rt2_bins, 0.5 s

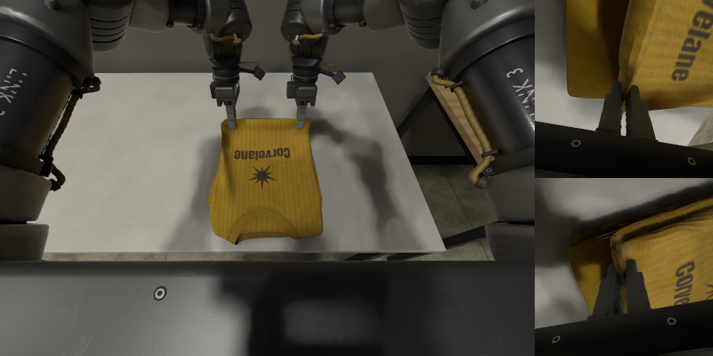R 566 -97 111, -31 0 -95, -95 -1 31, 8. L 565 103 110, -31 0 -95, -95 0 31, 7. Base. Head 0 60. Camera 117 0 562, 50 0 -87, 0 -100 0

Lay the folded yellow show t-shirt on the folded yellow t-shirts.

0 137 128 119 128 130 128 245 137 128 119 128 130 128 245 128 128 128 128 128
